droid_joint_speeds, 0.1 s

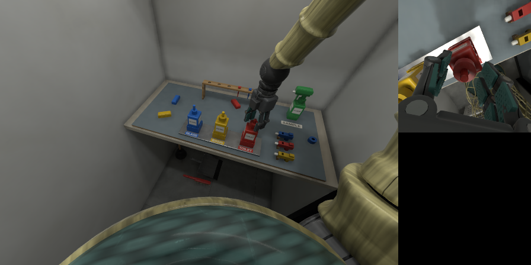R joints 160 12 -12 131 -15 -27 74, 528 -356 167, -1 0 -100, -97 -23 1, 53. Torso joints 659. Camera 126 -18 643, 63 -15 -76, -22 -97 0

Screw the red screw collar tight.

[-0.01, 0.01, 0.00, 0.00, -0.02, 0.01, 0.01, 0.76, 0.003]
